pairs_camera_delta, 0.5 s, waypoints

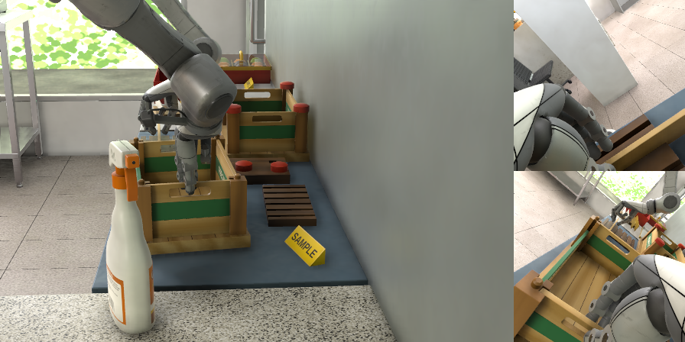R -117 21 1195, -2 91 41, -19 -41 89, 2, tips 17 41 134, 26 59 135, 7 59 135, -11 46 60. L -254 -110 1779, -7 94 32, 99 2 16, 13, tips 16 -36 134, 25 -65 135, 7 -65 135, -11 -43 71. Base. Camera 1336, 1 -94 -33

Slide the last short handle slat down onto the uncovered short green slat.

R: position x=+1 y=+0 z=+0 rotation rx=-0.1 ry=+0.0 rz=+0.0 grip=+5 thumb thumb_x=+0 thumb_y=-3 thumb_z=+0 index index_x=+0 index_y=+3 index_z=+0 middle middle_x=+0 middle_y=+3 middle_z=+0 ring ring_x=+0 ring_y=+0 ring_z=+0 | L: position x=-1 y=+20 z=+6 rotation rx=-0.1 ry=+0.0 rz=+0.0 grip=-1 thumb thumb_x=+0 thumb_y=+0 thumb_z=+0 index index_x=+0 index_y=+0 index_z=+0 middle middle_x=+0 middle_y=+1 middle_z=+0 ring ring_x=+0 ring_y=+0 ring_z=+0 | base forward=+0 left=+0 turn_left=+0.0
